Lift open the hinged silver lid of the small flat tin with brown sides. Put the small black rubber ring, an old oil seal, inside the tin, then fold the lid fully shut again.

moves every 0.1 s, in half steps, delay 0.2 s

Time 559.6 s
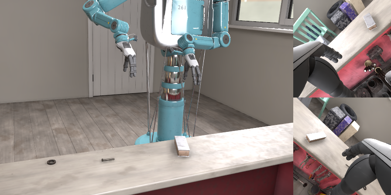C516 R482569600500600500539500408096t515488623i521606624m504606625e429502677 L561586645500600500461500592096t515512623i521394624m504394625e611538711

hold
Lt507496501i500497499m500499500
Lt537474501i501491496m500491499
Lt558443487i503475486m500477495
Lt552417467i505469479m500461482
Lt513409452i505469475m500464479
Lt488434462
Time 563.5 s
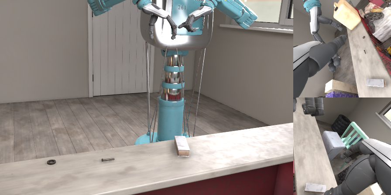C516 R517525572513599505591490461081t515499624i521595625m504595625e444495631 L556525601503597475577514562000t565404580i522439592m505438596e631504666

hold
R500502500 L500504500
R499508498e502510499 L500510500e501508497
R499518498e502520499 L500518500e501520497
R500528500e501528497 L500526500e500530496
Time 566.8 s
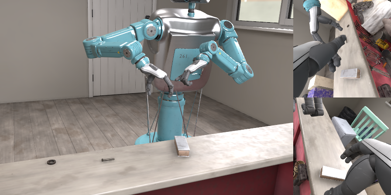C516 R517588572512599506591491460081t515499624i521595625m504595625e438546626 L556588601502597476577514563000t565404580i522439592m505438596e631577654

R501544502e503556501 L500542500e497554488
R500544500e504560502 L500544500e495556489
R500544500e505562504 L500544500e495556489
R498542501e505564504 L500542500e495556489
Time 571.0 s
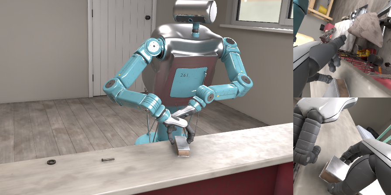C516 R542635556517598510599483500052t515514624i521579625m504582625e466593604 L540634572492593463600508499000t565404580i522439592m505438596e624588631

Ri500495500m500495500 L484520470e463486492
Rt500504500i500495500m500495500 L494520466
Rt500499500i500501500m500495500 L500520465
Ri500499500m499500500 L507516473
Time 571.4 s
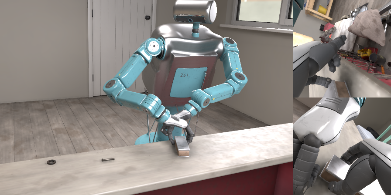C516 R542635556517598510599483500044t515516624i521575625m504576625e466593604 L535638567492592463600508498000t565404580i522439592m505438596e616584629

Rt501515498i500490498m500496499 L508512483
R500508500t503532492i499480495m500491497 L514508492
R500516500t504542486i499474492m501486496 L517502497
R500518500i499474492 L513498499
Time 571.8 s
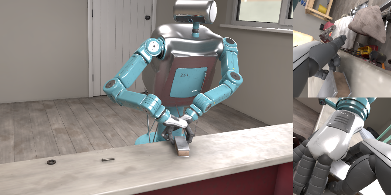C516 R542635556517598510599483500041t515517624i521573625m504574625e466593604 L536641562492592463600508498000t565404580i522439592m505438596e610583629

R500520500i499472491m500485495 L504496500
R498520501t503539486 L502492499
R498522501502500499500 L501488497e509488492
R498524501502500496500 L501486497e511482491
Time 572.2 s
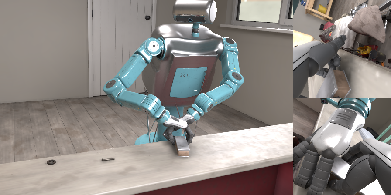C516 R542636556517598510598483500039t516520624i521573625m504574625e467594604 L538641562492592463600508498000t565404580i522439592m505437597e612584629

R498526501 L499488498e509484492
R499528503501500497500 L498490497m500502497
hold
L496492498m500503495
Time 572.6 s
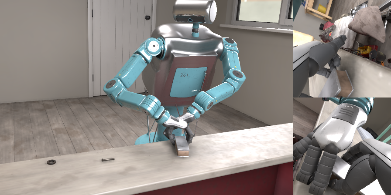C516 R541636556518598510598482500039t516520624i521574625m504574625e467594604 L538639562492592463600507498000t565404580i522439592m505436599e613581627

hold
L498492497m500503494
L498490497
R499528503502500496500 L499486498m500502493
L503496501
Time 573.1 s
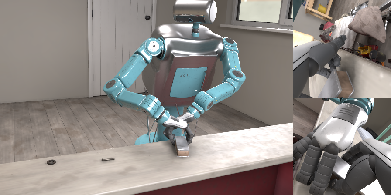C516 R541636556518598510598482500039t517520624i521574625m503574625e466594604 L537638562491592462600508498000t565404580i522439592m505438596e613581627

L502498499m500500499
L499498498m500499501
Lm500499502
Lm500499502
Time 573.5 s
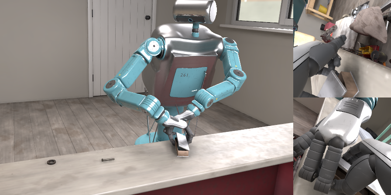C516 R541636556519598510598481500039t517520624i521574625m503574625e466594604 L538636562492592462600508498000t565404580i522439592m505439592e614580627

Lm500499503
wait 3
L501504497
L500506496
hold
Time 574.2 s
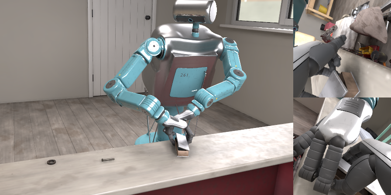C516 R541636556519598510598481500039t517520624i521574625m503574625e466594604 L537636562492592462600508498000t565404580i522439592m505438596e614580627

hold
hold
L500512500
R499528503502500499500 L501522502
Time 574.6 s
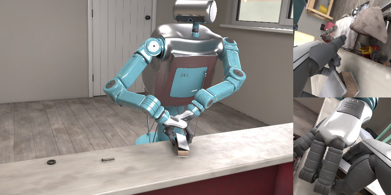C516 R541636556519598510598481500039t517520624i521574625m503574625e466594604 L537636562492592462600508498000t565404580i522439592m505438596e613580627

R499526503501500502500 L505518501
L511508498
R499524503502498503500 L512498497
R499522503 L511494498
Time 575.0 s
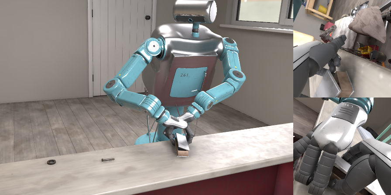C516 R542636556518598509598482500039t517520624i521574625m503574625e466594604 L538639562492592462600508498000t565404580i522439592m505438596e613581628

R499522503502500503500 L511490498
R500520504501500506500 L511486498
L513482499
R499518503501500506500 L518480499
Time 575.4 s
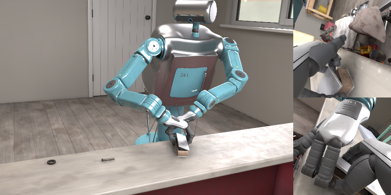C516 R542636556516598510599484500039t516520624i520574625m503574625e467593603 L540637562492592462600508498000t565404580i522439592m505438596e616581627

L521480499
R499516503 L521484499
L513490499
hold
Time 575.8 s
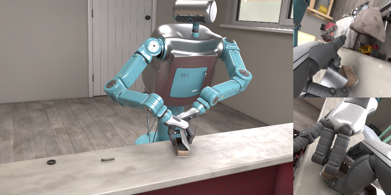C516 R542636556513599510599487500038t516520624i520573625m503573624e467593603 L544633562492592462600508498000t565404580i522439592m505437597e621580627

hold
hold
R499510503t501521495i500486497m501493498 L498504501m500501499
R499504503t500501500i500499500m500499500
R499500503t500499500i500501500m500501500
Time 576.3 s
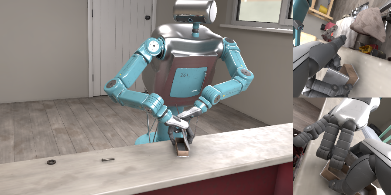C516 R542636556512599510599488500038t516520624i520573625m503573624e467593602 L545632562492592462600508498000t565404580i522439592m505437597e623579626

R499498503t500499500i500502500m500502500
R498496501t500499500i500502500m500502500
R500490500t500498500i500502500m500503500
R500476500t500491500i500508500m500508500
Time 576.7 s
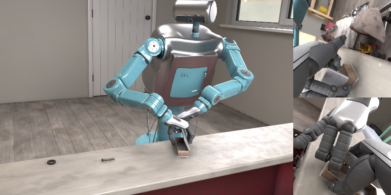C516 R542636556512599510599488500043t516517624i520575625m503575625e467593602 L545632562492592463600508498000t565404580i522439592m505438596e623579627

R503464501t499490500i500513500m500511500
R514464501i501513499m500508500 Lm500499500
R523474500501500502500t499497500i501505500 L498502501
R532494502i500499500
